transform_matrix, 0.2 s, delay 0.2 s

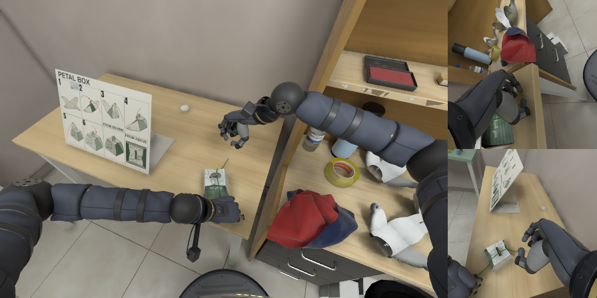R 503 -39 193, -25 26 -93, 80 60 -5, 6, tips 17 32 106, 18 62 107, 6 43 74, -10 41 66, -22 39 60. L 344 -23 3, 26 0 -97, -1 100 0, 7, tips 18 -31 106, 18 -63 107, 6 -43 74, -10 -40 66, -22 -40 59. Base. Head -3 52. Camera 125 -4 651, 62 -3 -79, -5 -100 0
right matrix: -0.543 0.801 -0.252 0.503 0.759 0.596 0.261 -0.039 0.360 -0.050 -0.932 0.193; gripper: 0.006; thumb: 0.017 0.032 0.106; index: 0.018 0.062 0.107; middle: 0.006 0.043 0.074; ring: -0.010 0.041 0.066; little: -0.022 0.039 0.060
left matrix: -0.966 -0.008 0.259 0.344 -0.008 1.000 0.002 -0.023 -0.259 0.000 -0.966 0.003; gripper: 0.007; thumb: 0.018 -0.031 0.106; index: 0.018 -0.063 0.107; middle: 0.006 -0.043 0.074; ring: -0.010 -0.040 0.066; little: -0.022 -0.040 0.059
base: 0.000 0.000 0.000
head: -0.051 0.906

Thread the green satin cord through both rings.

right gripper: 0.007; thumb: 0.018 0.032 0.107; index: 0.018 0.063 0.107; middle: 0.006 0.044 0.074
left matrix: -0.966 -0.008 0.259 0.342 -0.008 1.000 0.002 -0.016 -0.259 0.000 -0.966 0.036; index: 0.018 -0.063 0.108; little: -0.021 -0.040 0.059
head: -0.052 0.905
